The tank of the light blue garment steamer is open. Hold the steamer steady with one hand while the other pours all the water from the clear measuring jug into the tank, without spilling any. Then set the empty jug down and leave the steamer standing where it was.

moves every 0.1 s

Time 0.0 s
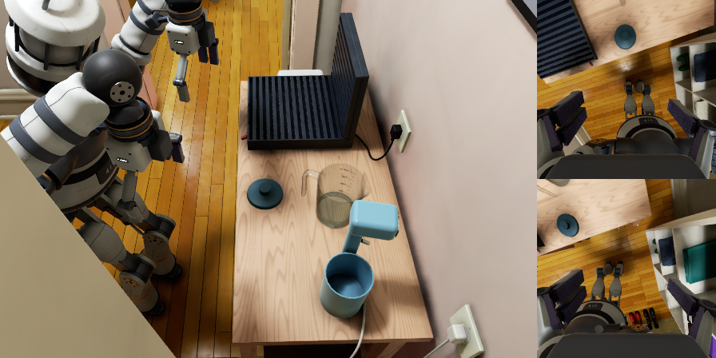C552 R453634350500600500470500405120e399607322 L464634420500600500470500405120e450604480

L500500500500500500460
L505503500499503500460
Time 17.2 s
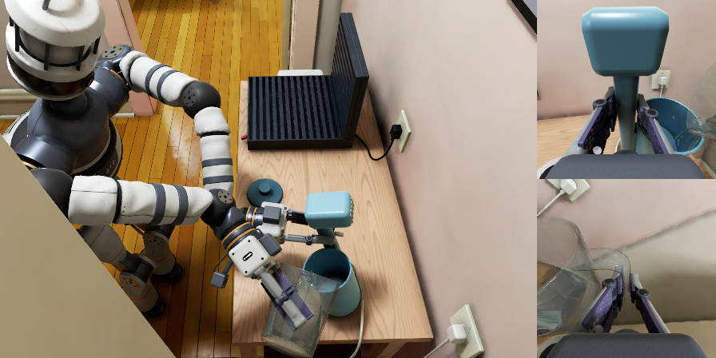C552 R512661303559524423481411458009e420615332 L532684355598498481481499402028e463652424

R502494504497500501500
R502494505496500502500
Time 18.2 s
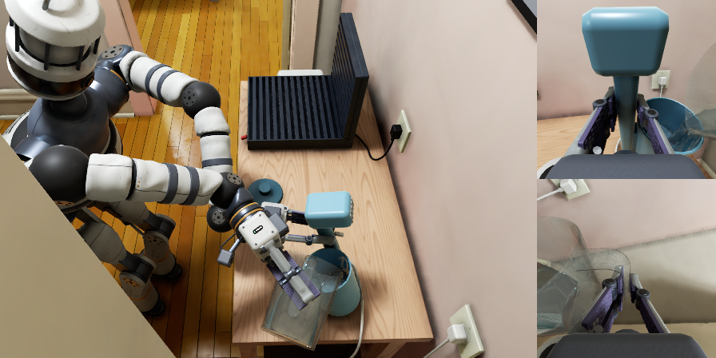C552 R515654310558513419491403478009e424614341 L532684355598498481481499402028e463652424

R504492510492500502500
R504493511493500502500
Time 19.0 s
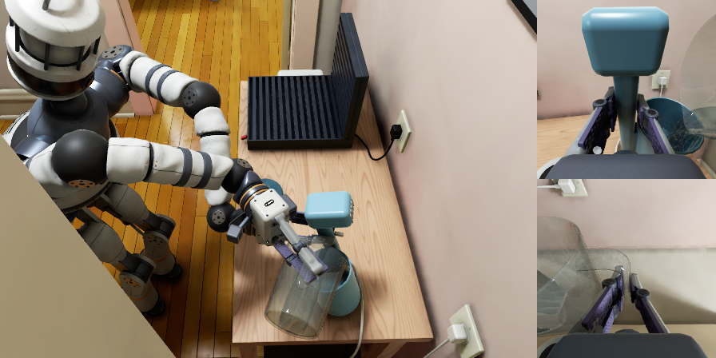C552 R518649319557501418499400499009e429616351 L532684355598498481481499402028e463652424

R503496509494499502500
R502496507495500502500
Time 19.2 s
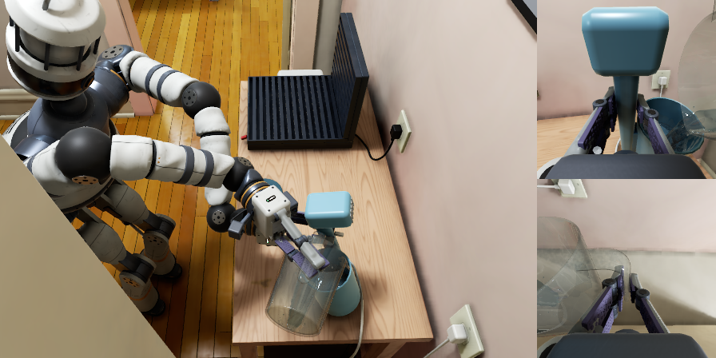C552 R519648321557498418501400503009e429616353 L532684355598498481481499402028e463652424

R502497505497500501500
R501499503498500501500
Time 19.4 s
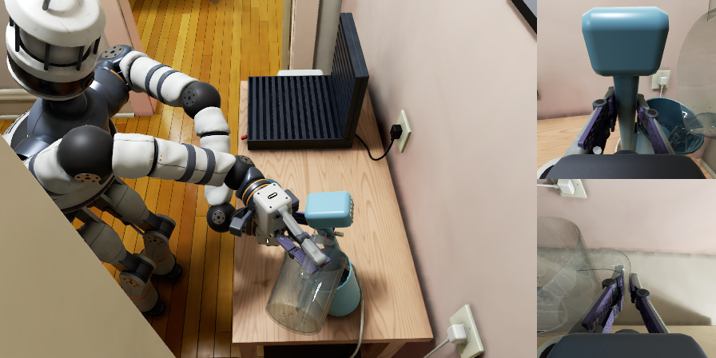C552 R520647322557496418502400506008e430617354 L532684355598498481481499402028e463652424

R501499502498500500500
hold
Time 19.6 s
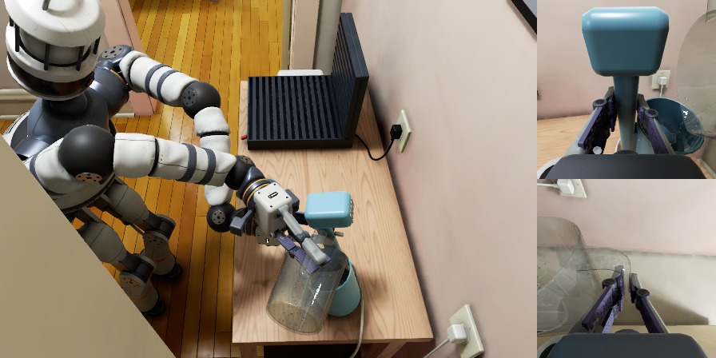C552 R520647322557495418502400507008e430617355 L532684355598498481481499402028e463652424

hold
hold
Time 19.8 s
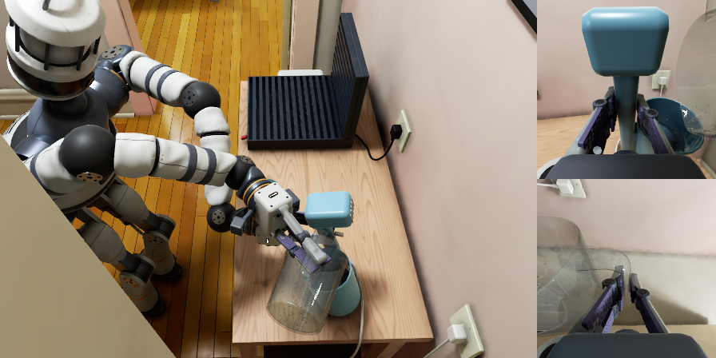C552 R520647322557495418502400507008e430617355 L532684355598498481481499402028e463652424

hold
hold
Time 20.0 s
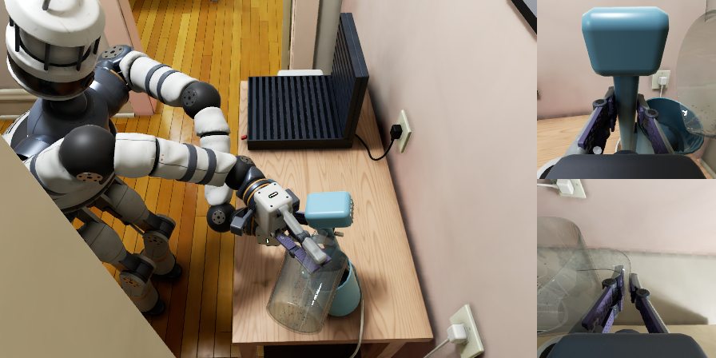C552 R520647322557495418502400507008e430617355 L532684355598498481481499402028e463652424

hold
hold
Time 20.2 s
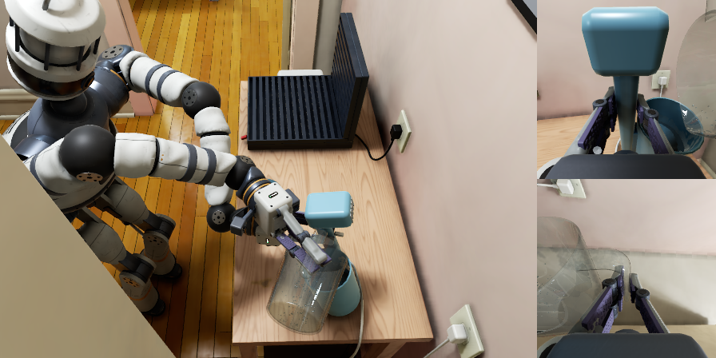C552 R520647322557495418502400507008e430617355 L532684355598498481481499402028e463652424

hold
hold
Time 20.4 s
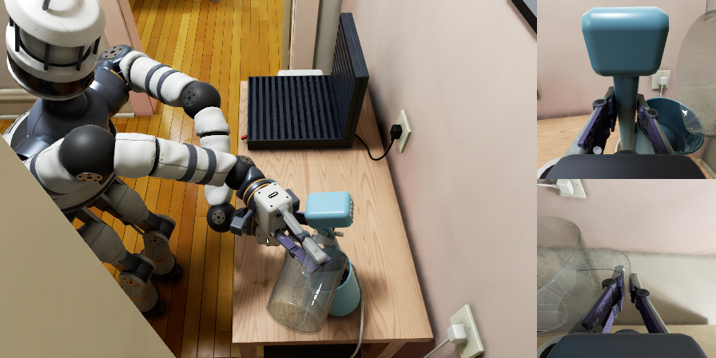C552 R520647322557495418502400507008e430617355 L532684355598498481481499402028e463652424

hold
hold
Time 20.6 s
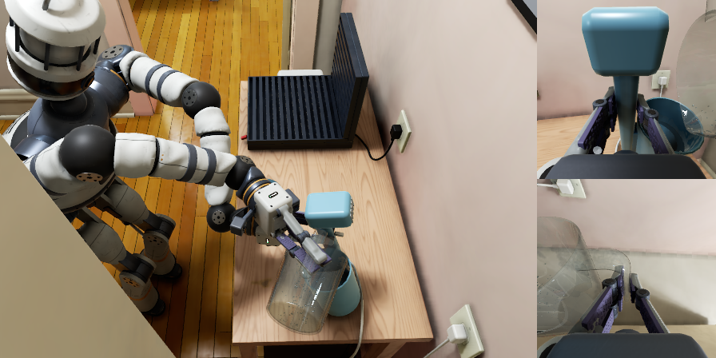C552 R520647322557495418502400507008e430617355 L532684355598498481481499402028e463652424

hold
hold
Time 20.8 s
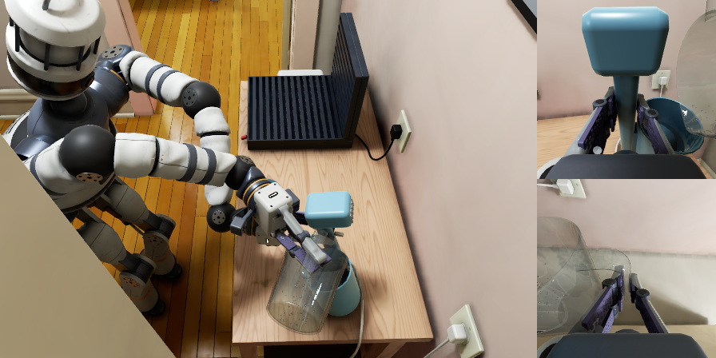C552 R520647322557495418502400507008e430617355 L532684355598498481481499402028e463652424

hold
hold
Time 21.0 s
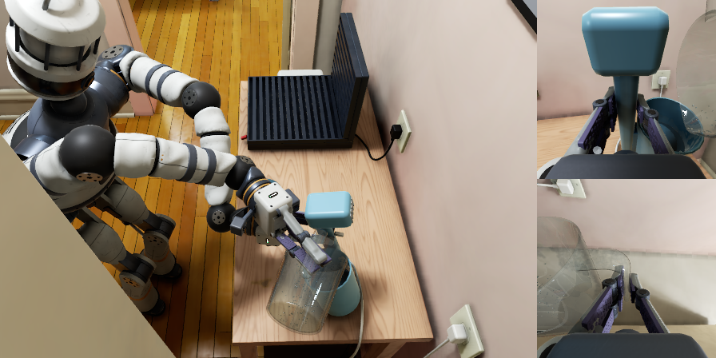C552 R520647322557495418502400507008e430617355 L532684355598498481481499402028e463652424

hold
hold
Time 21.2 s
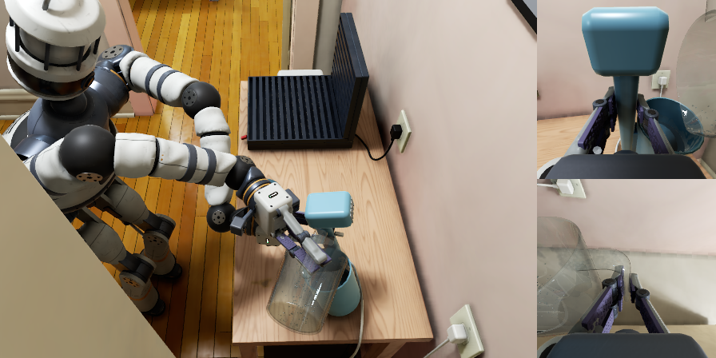C552 R520647322557495418502400507008e430617355 L532684355598498481481499402028e463652424

hold
hold
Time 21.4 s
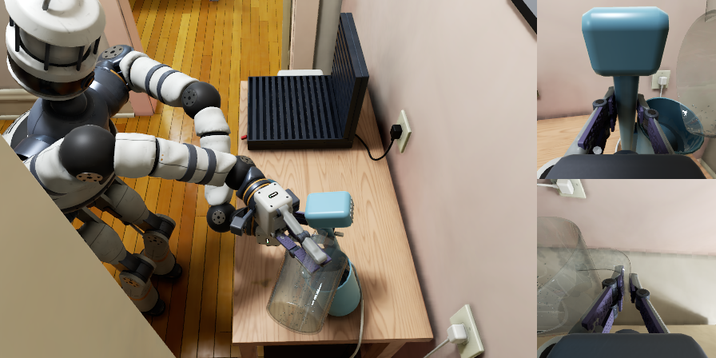C552 R520647322557495418502400507008e430617355 L532684355598498481481499402028e463652424

hold
hold
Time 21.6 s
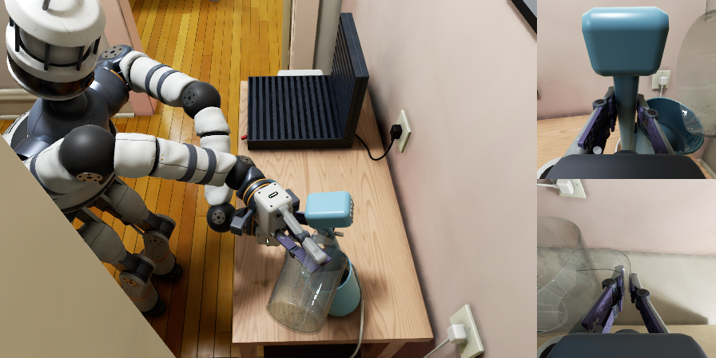C552 R520647322557495418502400507008e430617355 L532684355598498481481499402028e463652424

hold
hold
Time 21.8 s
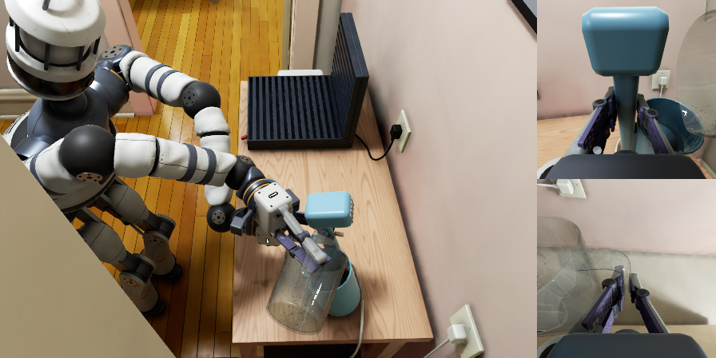C552 R520647322557495418502400507008e430617355 L532684355598498481481499402028e463652424

hold
hold
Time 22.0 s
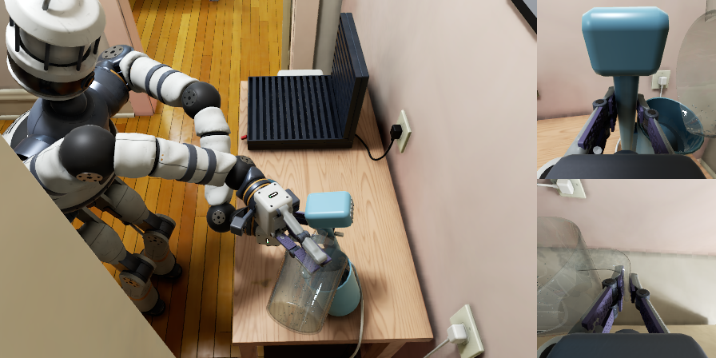C552 R520647322557495418502400507008e430617355 L532684355598498481481499402028e463652424

hold
hold
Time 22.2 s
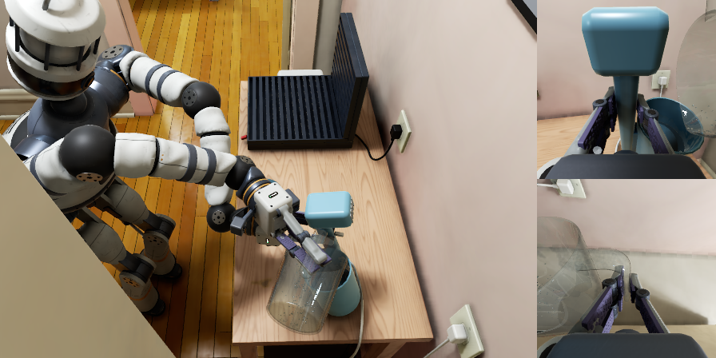C552 R520647322557495418502400507008e430617355 L532684355598498481481499402028e463652424

hold
hold
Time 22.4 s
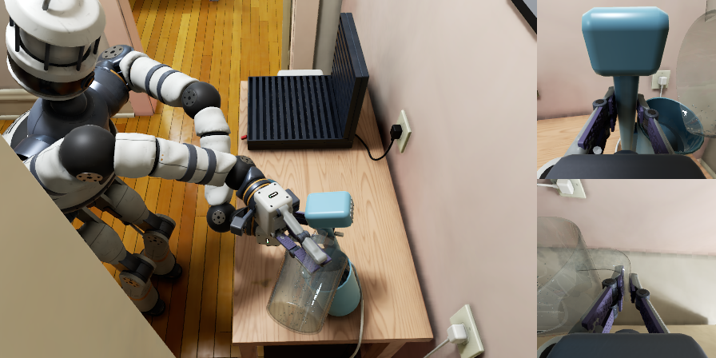C552 R520647322557495418502400507008e430617355 L532684355598498481481499402028e463652424

hold
hold
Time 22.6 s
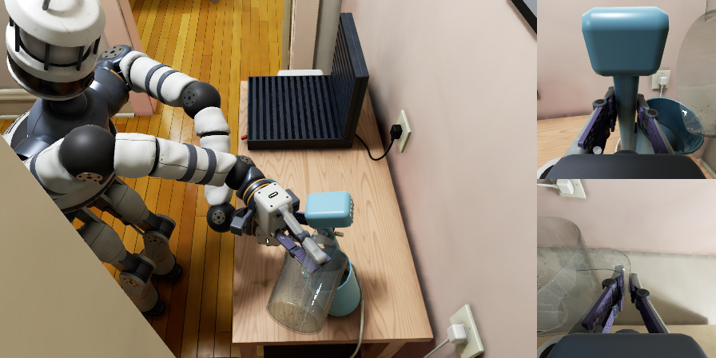C552 R520647322557495418502400507008e430617355 L532684355598498481481499402028e463652424

hold
hold
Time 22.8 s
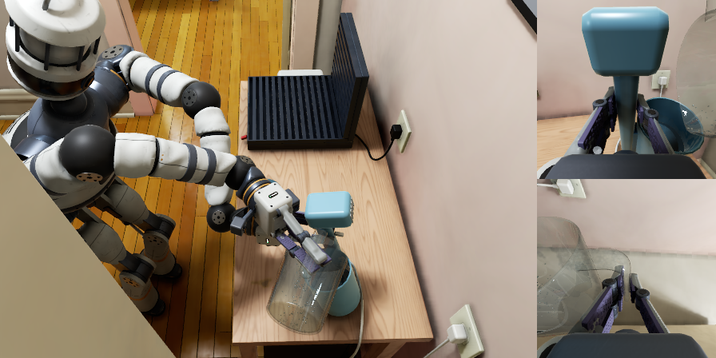C552 R520647322557495418502400507008e430617355 L532684355598498481481499402028e463652424

hold
hold
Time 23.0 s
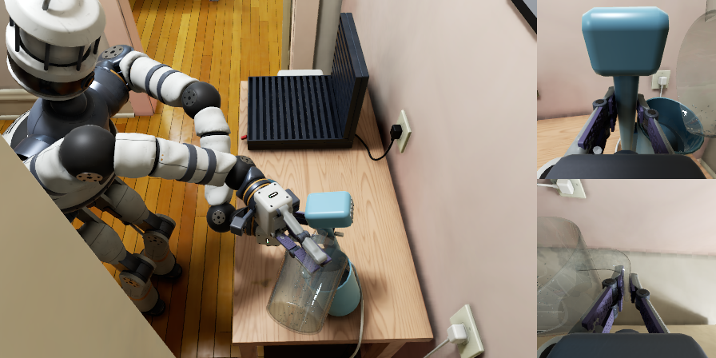C552 R520647322557495418502400507008e430617355 L532684355598498481481499402028e463652424

hold
hold
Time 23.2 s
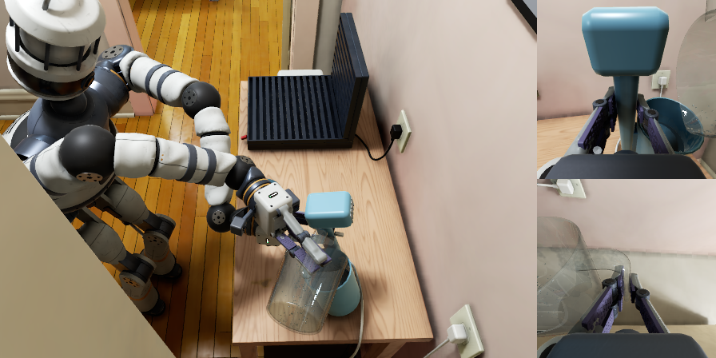C552 R520647322557495418502400507008e430617355 L532684355598498481481499402028e463652424

hold
hold
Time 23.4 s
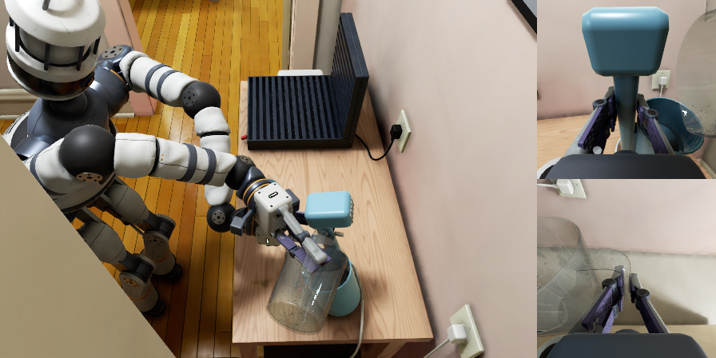C552 R520647322557495418502400507008e430617355 L532684355598498481481499402028e463652424

hold
hold
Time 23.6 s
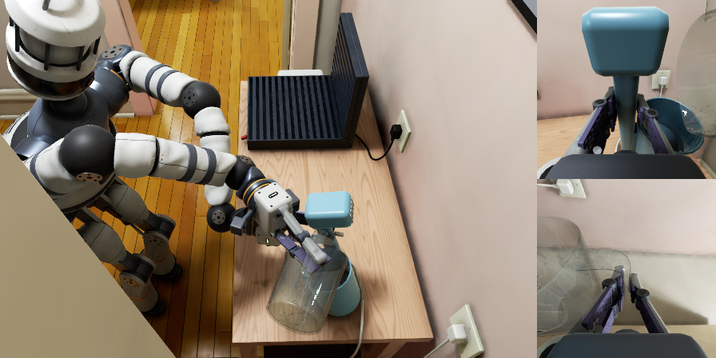C552 R520647322557495418502400507008e430617355 L532684355598498481481499402028e463652424

hold
hold
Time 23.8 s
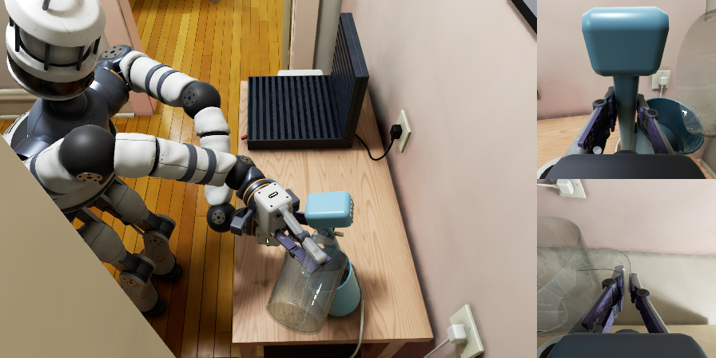C552 R520647322557495418502400507008e430617355 L532684355598498481481499402028e463652424

hold
hold
